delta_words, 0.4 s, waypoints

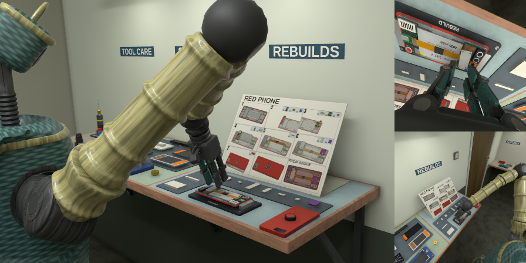R 39 435 1240, 27 92 27, -72 1 70, 27. Camera 494, -1 23 97, 100 4 0

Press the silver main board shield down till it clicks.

R right 1 down 1 away 2 tipnear 2 ccw 6 tipleft 3
